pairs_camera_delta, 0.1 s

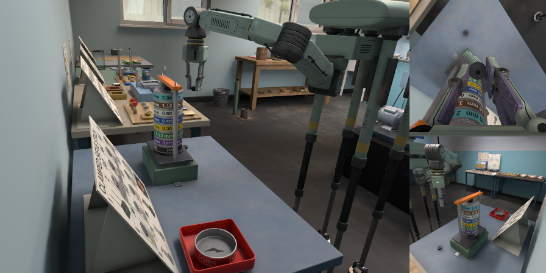R -42 -200 1109, -5 93 36, 94 17 -30, 26. Base. Camera 525, 5 -93 -37

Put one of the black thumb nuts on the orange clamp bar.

position x=-13 y=-40 z=-22 rotation rx=+0.5 ry=-9.3 rz=-3.7 grip=-3
